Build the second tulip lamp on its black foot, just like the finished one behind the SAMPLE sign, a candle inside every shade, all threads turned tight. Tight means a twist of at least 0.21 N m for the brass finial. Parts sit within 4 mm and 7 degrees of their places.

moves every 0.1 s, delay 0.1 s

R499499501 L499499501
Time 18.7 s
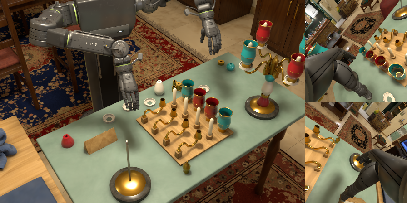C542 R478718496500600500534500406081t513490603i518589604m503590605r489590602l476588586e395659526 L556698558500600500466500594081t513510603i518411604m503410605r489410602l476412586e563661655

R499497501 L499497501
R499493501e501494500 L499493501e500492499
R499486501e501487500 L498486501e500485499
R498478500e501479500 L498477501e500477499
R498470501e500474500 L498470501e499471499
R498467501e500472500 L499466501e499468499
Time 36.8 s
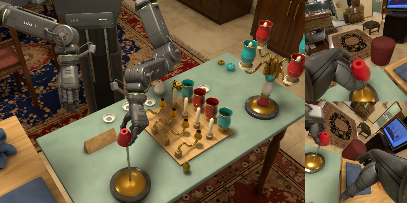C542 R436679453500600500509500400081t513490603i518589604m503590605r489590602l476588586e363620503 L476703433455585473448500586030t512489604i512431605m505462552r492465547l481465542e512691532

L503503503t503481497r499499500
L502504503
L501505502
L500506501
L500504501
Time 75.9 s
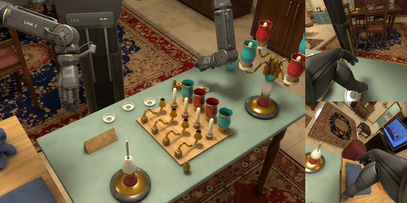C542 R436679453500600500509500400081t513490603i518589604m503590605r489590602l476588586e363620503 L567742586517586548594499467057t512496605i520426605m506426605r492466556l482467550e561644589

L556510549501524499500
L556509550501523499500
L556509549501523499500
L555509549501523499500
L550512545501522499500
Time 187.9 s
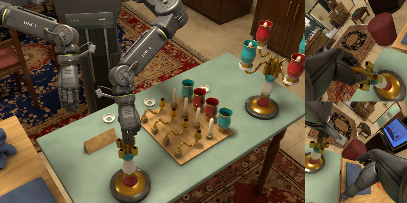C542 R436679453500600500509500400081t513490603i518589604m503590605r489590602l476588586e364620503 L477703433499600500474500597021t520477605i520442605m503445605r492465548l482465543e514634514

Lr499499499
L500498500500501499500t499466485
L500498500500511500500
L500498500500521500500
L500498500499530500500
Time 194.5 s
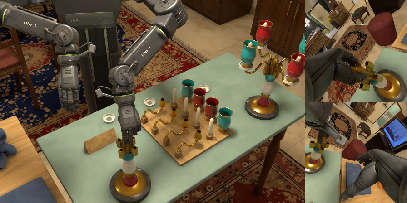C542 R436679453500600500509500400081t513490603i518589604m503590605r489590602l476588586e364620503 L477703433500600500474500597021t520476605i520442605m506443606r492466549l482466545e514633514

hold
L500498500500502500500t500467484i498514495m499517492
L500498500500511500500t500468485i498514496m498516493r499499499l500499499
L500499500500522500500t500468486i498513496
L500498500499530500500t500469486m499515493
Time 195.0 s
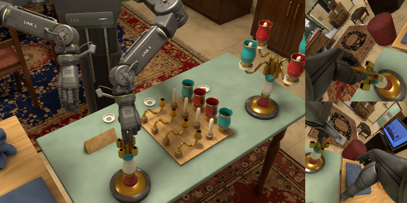C542 R436679453500600500509500400081t513490603i518589604m503590605r489590602l476588586e364620503 L477703433500600500480500598020t521476605i520442605m504444605r492464547l482465543e515634514

L500498500499534500500m501514494
L500498500499536500500m501512494
L499498501499536500500t496469486i498515496m501513494
L499498501499536500500
L499498501499536500500t495468486i498516495m501514494
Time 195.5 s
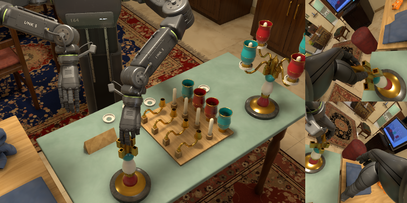C542 R436679453500600500509500400081t513490603i518589604m503590605r489590602l476588586e364620503 L477703433500600500526500597019t525475604i519442605m503446605r491464547l482465542e521638517

L499498501499536500500
L499498501499536500500t495469486
L499498501500536500500
L499498502500535500500t494470487i499515495m501513494
L499498502500526501500
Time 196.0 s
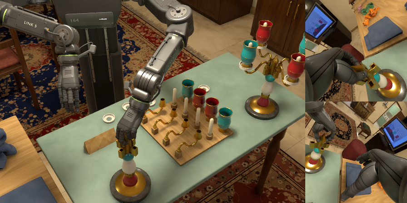C542 R436679453500600500509500400081t513490603i518589604m503590605r489590602l476588586e363620503 L477703432501600500568499574019t525475604i519441605m504446605r491464547l482465542e520647516

Lt493471488
Li499515496
hold
Lt493471488
hold
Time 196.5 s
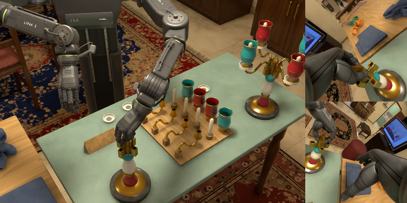C542 R436679453500600500509500400081t513490603i518589604m503590605r489590602l476588586e363620503 L477703432500600500580500561019t524475605i520441605m504445605r491464547l482465542e518649515

L499498502500490499500t496485495i499508498m500507497e503492502
L499498502500471499500t501500500i499500500m500501500
L499498502500453499500t500501500i500499500m500499500
L499498503499442500500t501501500i500498500m500499500
L499499503499438501500t489491498i500503499m501504498r500502508l501503507
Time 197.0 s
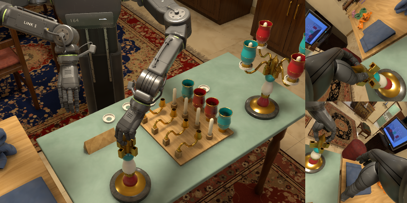C542 R436679453500600500509500400081t513490603i518589604m503590605r489590602l476588586e363620503 L477703432502600501557498582024t524478605i520440605m504443606r491464547l482465542e521641517

L498499503499435502500t491478493i499511498m501511496r500502507l501502506
L498499501498435501500t496467485i498517495m500517492r500501503l500501503
L500498500498450500500t502463482i498518495m500520491r500500498l500500498
Lt504464482l500500498
Lr500500498l501499498
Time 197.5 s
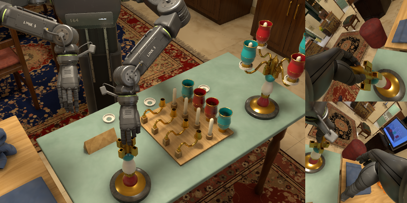C542 R436679453500600500509500400081t513490603i518589604m503590605r489590602l476588586e364620503 L476703433500600501481499598021t518477605i520442605m505443605r491466551l482467546e514634514

Lt503463481r500500498l501499498
hold
Lt501464483i497515495r500499498l500500498
Lt500466483m498517492r500499498
Lt500467485m498516493l500499499
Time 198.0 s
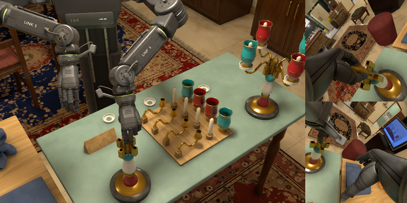C542 R436679453500600500509500400081t513490603i518589604m503590605r489590602l476588586e364620503 L477703433500600500475500597021t522477605i520442605m506445605r492465549l482466544e514633514

L499498500500505501500t499468486i498514496m499514494r500499499
L499498500500516501500r500499499l500499500
L499498500500526500500t498469487i499513496m500512495
L498498500500533500500
L498498501499535500500t496470488
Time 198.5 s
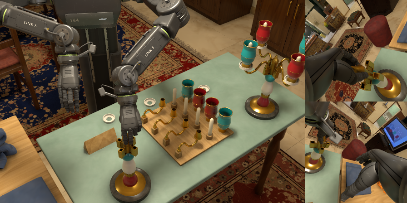C542 R436679453500600500509500400081t513490603i518589604m503590605r489590602l476588586e364620503 L477703433501600500492500600019t525476604i519442605m504447605r492464547l482465543e517634515

L498498501499536501500t495472488m501511495
L498498501499536501500
L498498501499536501500t495473489m501511495
L498498501499536501500
L498498501500536501500t495472488m500512494
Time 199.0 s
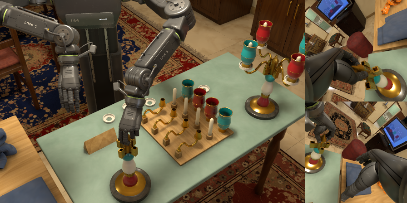C542 R437679453500600500509500400081t513490603i518589604m503590605r489590602l476588586e363620503 L477703432500600500544500590019t525475604i520441605m504446605r492464547l482465543e522640517

L498498502500536500500
L498498502500537500500
L498498502499531500500
L498498503499521501500t495471487i499515495
hold
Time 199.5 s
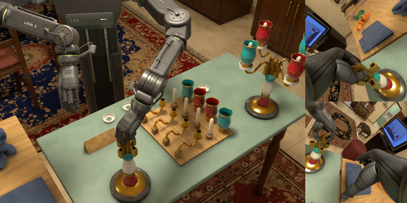C542 R436679453500600500509500400081t513490603i518589604m503590605r489590602l476588586e363620503 L477703432500600500576500564019t526475604i520441605m504446605r492464547l482465543e519649516

hold
Lt494470486i498516495m500513494
Lt494469486i498517495m500514494
L499498503
hold
hold
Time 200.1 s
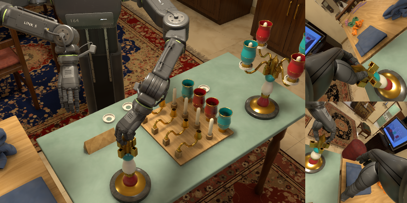C542 R436679453500600500509500400081t513490603i518589604m503590605r489590602l476588586e363620503 L477703432499600500580501560018t525474604i519441605m503446605r492464547l482465543e518650516

hold
L499499502
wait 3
L499499502500497500500t496470486i499517495
L499498502500480499500t496485495i500508498m501506497
L499498502500460499500t500501500i500499500m500500501
L498498503500445500500m500499500
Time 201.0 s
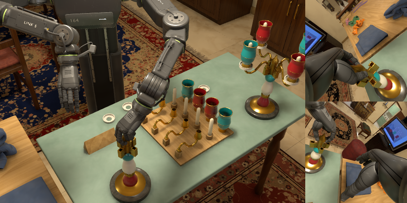C542 R436679453500600500509500400081t513490603i518589604m503590605r489590602l476588586e363620503 L477703432500600500574500568020t525475604i519441605m503446605r492464547l482465543e520647516

L498498503499439501500t501500500i499498500m500499500e501464500
L498499503499437502500t490485496i500506499m502506497r500502507l501502506
L498499502499433501500t492473490i499513497m502513494r500502505l501502505e475475489
L499498500498442500500t496464483i499518495m501519491r500500502l500501502
L500498500498460500500m500521490r500500498l500500498
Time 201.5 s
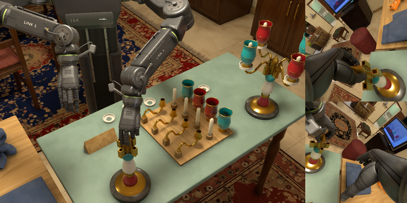C542 R436679453500600500509500400081t513490603i518589604m503590605r489590602l476588586e364620503 L476704433500600502500498600022t519476605i520441605m504442606r492466552l482467548e517635515

Lt502464482
Lm501519491r500500498l500499498
Lr500500498l500499498
L501498500
hold
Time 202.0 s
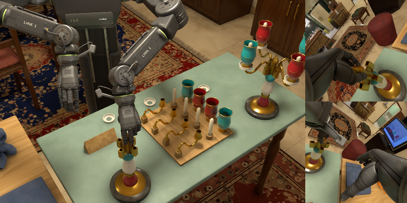C542 R436679453500600500509500400081t513490603i518589604m503590605r489590602l476588586e364620503 L477703433500600500475500597020t522476605i520442605m503445605r492466549l482466544e515635514

Lt499465482r500499499l500499499
L500498500500501500500
L500498500500511500500t498466483i498514495m501516492
L500498500500521500500
L500498500500530500500t497467484r499499499
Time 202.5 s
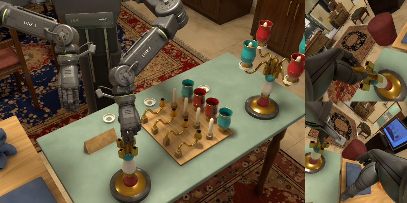C542 R436679453500600500509500400081t513490603i518589604m503590605r489590602l476588586e364620503 L477703433500600500480500598019t525475604i519442605m504446605r492465548l482465543e516635514

L500498500500534500500e513504506
L499497500500536501500t495466483i498515495m500516492
L499497501499536501500
L499497501499536501500
L499497501499536501500t493470487i500515496m502513494
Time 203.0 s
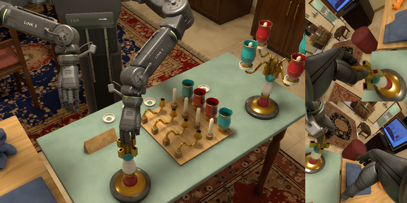C542 R436679453500600500509500400081t513490603i518589604m503590605r489590602l476588586e364620503 L477704433500600500525499597017t527473604i518441605m503447605r491464547l482465543e521638517

L499497501499536501500t491475490i500512497m502511495
L499497502499537500500
L499498502500537500500t491475490
L499498502500535500500t490477491i500511497m501511495
L498498502500526500500t490478492
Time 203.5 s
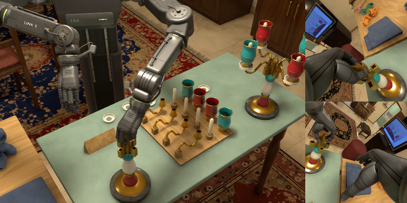C542 R436679453500600500509500400081t513490603i518589604m503590605r489590602l476588586e363620503 L477704432500600500568499573018t527474604i518441605m504446605r491464547l482465543e520647516

hold
Lt490477491
Lt490473489i499512497m500512494
Lt491470486i499514496m500514493
Lt491467484i499516495m500516492
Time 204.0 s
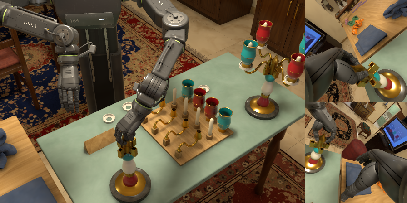C542 R436679453500600500509500400081t513490603i518589604m503590605r489590602l476588586e363620503 L477704432500600500580500560018t527474604i519441605m504446605r491464547l482465543e518649515

L499497503t496482494i499508498m501508496
Lt500501500i499500500m501500500
Li500499500m500499500
Lt499502500i500499500m500499500
Lt499502500i500498500m500498500
Lt500503500i500497500m500498500
Lt494507500i500495500m501495499r500501503l500501502
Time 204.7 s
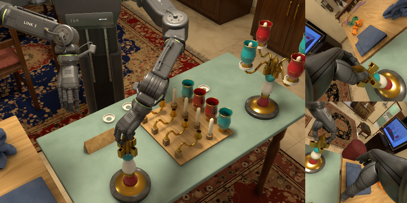C542 R436679453500600500509500400081t513490603i518589604m503590605r489590602l476588586e363620503 L477703432500600500580500560025t527477604i519438605m504442606r491464547l482465543e518649515

Lt490506501i501497500m501495499
Lt489504500i501500500m502496499r500501506l501502504
Lt492501500i501503500m501499500l500501502
L500499502500490500500t495500500i500504500l501502503
L500499502500472500500t497500500r500500502l501501502e512483505
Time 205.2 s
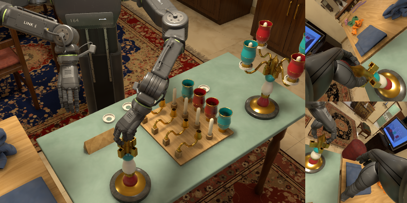C542 R436679453500600500509500400081t513490603i518589604m503590605r489590602l476588586e363620503 L477703432500600500579499562033t515483604i520437605m505438605r491466553l482467547e518649515

L500499502500454500500l501501502
L499499503499444500500t499500500m500501500r500500501
L498499503498450501500r500500501l500500501
L498498502498467502500
Lr500501501
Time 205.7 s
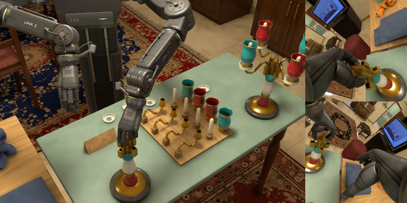C542 R436679453500600500509500400081t513490603i518589604m503590605r489590602l476588586e364620503 L477703433501600500529500596031t513483604i520439605m505439605r491466555l482468549e521637517

Ll500499501
Lt499495500i500505500m500505500
Lt500490500i500510500m500509500
Lt500492498i500503499m500503499r500500499l501500500
Lt502480494i499508497m499506497r500500498l501500498
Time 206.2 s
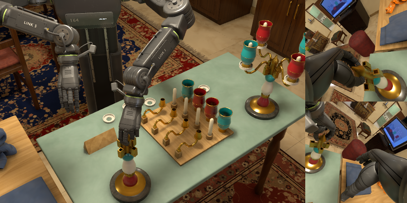C542 R436679453500600500509500400081t513490603i518589604m503590605r489590602l476588586e364620503 L477703432500600500524501597025t513480605i520442606m505443605r491467555l482467550e521636517

Lt504469487i498515495m499512494r500500497
Lt503476492i498512497m500509497l501500498
Lt503476491i498513496m500508497r500500498l501500498
Lt503479493i498511497m500507498r500500498
Lr500500498l500500498
Lt503476491i498513496m500508497r500500498l500500498
Lt504472488i498515495m500510495r500500498
Lt504469487i498516495m500512495r500500498l500500498
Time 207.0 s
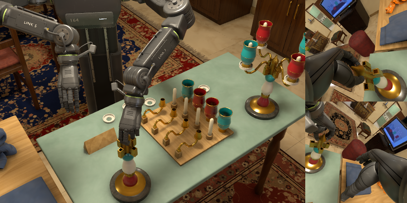C542 R436679453500600500509500400081t513490603i518589604m503590605r489590602l476588586e364620503 L477703433500600500525500597022t512478604i520442605m505444604r492467550l482467545e521636517

Lr500499498
Lm500511495l500499499
Lr500499499l500499499
L499499501500504500500
L499499501500509500500
L499499501500513500500t504470486r500499499l500499499
L498499502500515500500
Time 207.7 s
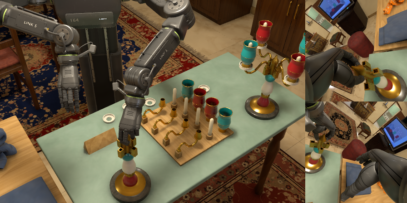C542 R436679453500600500509500400081t513490603i518589604m503590605r489590602l476588586e364620503 L477703432500600500531500595022t513478604i520442605m505444604r492466548l482466543e522638517

L498499502500516500500
L498499502500516500500
L498499502500516500500i498517494r500499499
L498499502500516500500
L497499502500516500500t499471487i498518494e495510497
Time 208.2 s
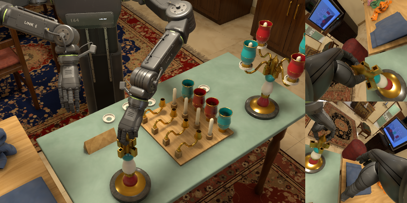C542 R437679453500600500509500400081t513490603i518589604m503590605r489590602l476588586e364620503 L477703432500600500550500586022t516477604i519441605m505445604r492464547l482465543e522642517

L497499502500516500500
L497499502500516500500
L497499503500516500500
L498499503500516500500
L498499503500516500500t497471487m500510496
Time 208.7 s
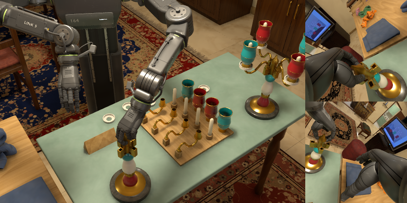C542 R436679453500600500509500400081t513490603i518589604m503590605r489590602l476588586e363620503 L477703432500600500567500574022t516477604i519441605m505445604r492464547l482465542e521645517

L497499503500513500500
L497499503500510500500
L498499503500508500500
L498499503500507500500
L498499503500506499500t496471487
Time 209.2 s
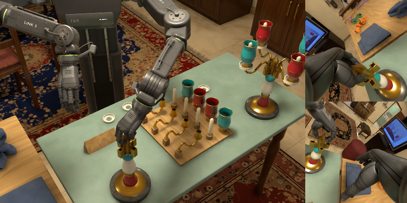C542 R436679453500600500509500400081t513490603i518589604m503590605r489590602l476588586e363620503 L477703432499600500577501564022t516477604i519441605m504445604r492464547l482465542e519648516

L498499503500506499500
hold
Lt495471487
hold
hold
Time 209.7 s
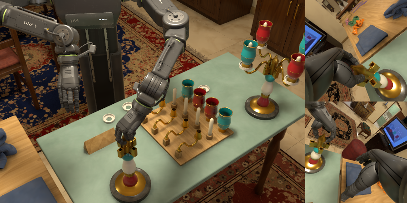C542 R436679453500600500509500400081t513490603i518589604m503590605r489590602l476588586e363620503 L477703432500600499579500561022t515477604i519441605m504445604r492464547l482465542e518648515

L498499503501505500500
L498499503501509500500t494471487
L498499503500512500500
L499499503500513500500
L499499503500513500500
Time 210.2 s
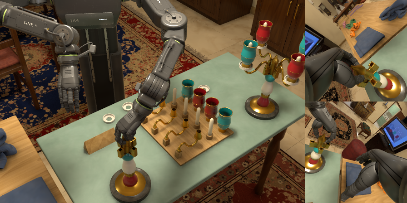C542 R436679453500600500509500400081t513490603i518589604m503590605r489590602l476588586e363620503 L477703432500600500585501553022t514477604i518441605m504444604r492464547l482465542e516650514

L499499503500513500500
L499499503500510499500
L499499503500498500500t494472487i500518494
hold
hold
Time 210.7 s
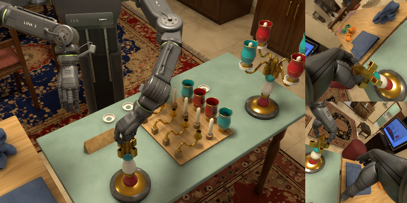C542 R436679453500600500509500400081t513490603i518589604m503590605r489590602l476588586e363620503 L477703432499600500588501548022t513477604i520441605m504444604r492464547l482465542e514651514

hold
hold
R487498507500496500500
R473496512500491500500
R454493520500485500500
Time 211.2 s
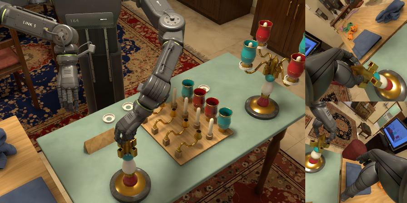C542 R434679454500600500512500401081t513490603i518589604m503590605r489590602l476588586e360620504 L477703432499600500587501549021t513477604i521441605m504444604r492464547l482465542e515651514

R441491525500481500500e432501528
R433490529500478500500e424503538
R430490530500477500500e424507546
R430490531501477500500e426513553
R432491530501477500500e434517556
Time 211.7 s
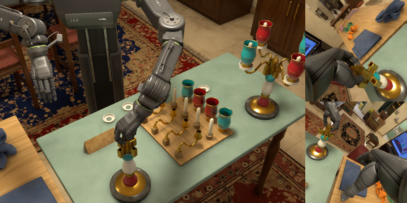C542 R409675464500600499539499408081t513490603i518589604m503590605r489590602l476588586e331622519 L477703432499600500587501549021t512477604i521442605m504444604r492464547l482465542e514651514

R441492527501480500500e448517551
R453493521500484500500
R470496514500490500500 L500499502
hold
hold
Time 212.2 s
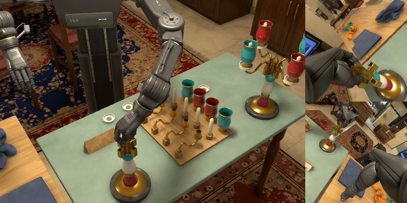C542 R391673472501600499557499418081t513490603i518589604m503590605r489590602l476588586e316627534 L477703432499600500587501549021t512477604i521442605m504444604r492464547l482465542e514651514

R499499502
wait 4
R500499502
hold
hold
hold
L500499502500496500500t498478492i497513496m501508497
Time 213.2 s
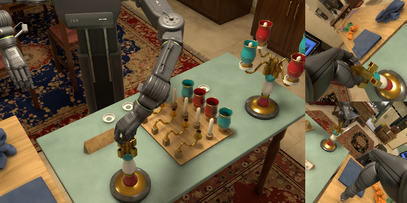C542 R391673472500600500557500418081t513490603i518589604m503590605r489590602l476588586e315627535 L477703432499600500587501549021t512477604i521442605m504444604r492464547l482465542e514651514

L500499502500491500500t498492498i499505499m500503499
L500499502500491500500t500501500i500499500m500499500
Lt500501500i501499500
L500499502t500501500i501498500m500498500
L500497502t500501500i500498500m500498500
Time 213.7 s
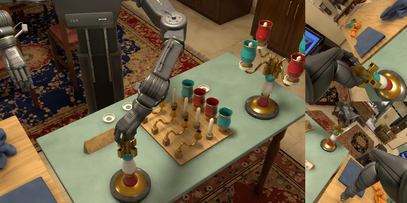C542 R391673472500600500557500418081t513490603i518589604m503590605r489590602l476588586e315627535 L477703432499600500582501557026t512480604i521440605m504442604r492464547l482465542e517650515

L500488502t500506500i500494500m500494500r500501501l500500501
L500477502t500509500i499495500m500493501r500503503
L500468502t500507500i499497500m501495501r500501505l500501503
L500462502t500502500i499500500r500501504l501502505
Re501501498 L501457502m501500500e500477499
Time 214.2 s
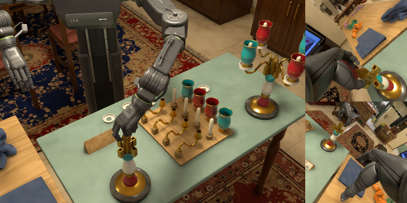C542 R391673472500600500557500418081t513490603i518589604m503590605r489590602l476588586e315627535 L477695432499600500582501557040t512487604i520435605m505435605r492466551l482466546e518646515

L503456503r500499503l500500503
L514467511r500499503l500500501
L527484521500499500500l500500501
L539506529l500500501
L547523534r500501501
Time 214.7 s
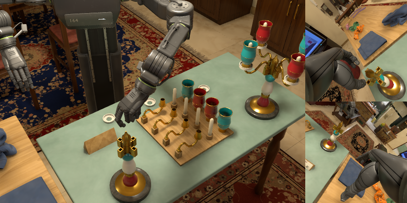C542 R390673472500600500557499418081t513490603i518589604m503590605r489590602l476588586e315628535 L483685437500600499582501557039t512486604i520435605m505435605r492465554l482467549e526640520

L550535536l500500501e542515533
L551540537
L550541537501500499500
L550542537
L550541537
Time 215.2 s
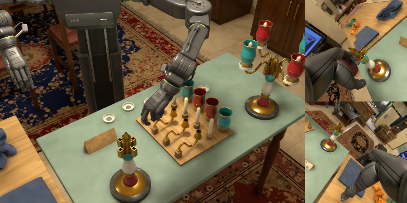C542 R391673472500600500557500418081t513490603i518589604m503590605r489590602l476588586e315628535 L502700450500600499582500558039t512486604i520435605m505435605r492466555l482467550e542647533

L550541537
L550541537e521513533
L550541537
L550541537
L549541537
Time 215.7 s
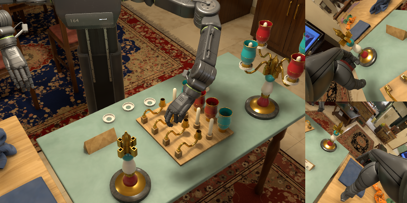C542 R391673472500600500557500418081t513490603i518589604m503590605r489590602l476588586e315628535 L522716465500600500582500557039t512486604i520435605m505435605r492466555l482467550e551652547

L549541536
L548541536
L544541532
L537540527
L525537519500499499500
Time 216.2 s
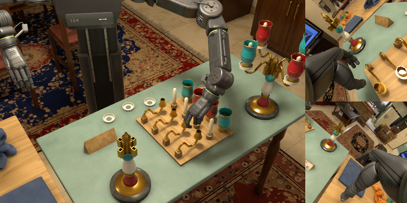C542 R391673472500600500557500418081t513490603i518589604m503590605r489590602l476588586e315628535 L541733478500600500582500557039t512486604i520435605m505435605r492466555l482467550e554658556

L514532511
L505522505e495508494
hold
hold
hold
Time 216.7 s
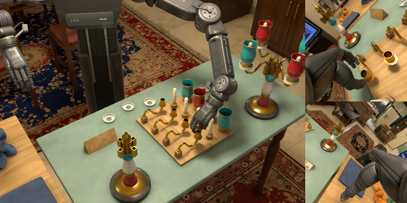C542 R391673472500600500557500418081t513490603i518589604m503590605r489590602l476588586e315627535 L544741480500600500581500558039t512486604i520435605m505435605r492466555l482467550e553662555

L500499501500500500500
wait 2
R499499501
L498504501
L497512501
L497520501t500495500i500505500m500505500
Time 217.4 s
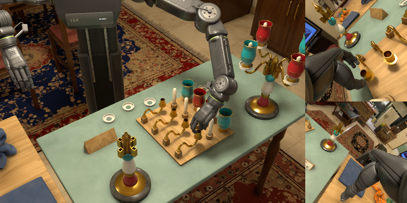C542 R391673472500600500557500418081t513490603i518589604m503590605r489590602l476588586e315627535 L544742480500600500581500558039t512486604i520435605m505435605r492466555l482467550e552662555

L498525501t500489500i500511500m500511500
L499521501t500489500i500511500m500512500
L499514501t500490500i500510500m500505500
Lt500502500i500505500m500505500
Lt501498499i499501499m500502499
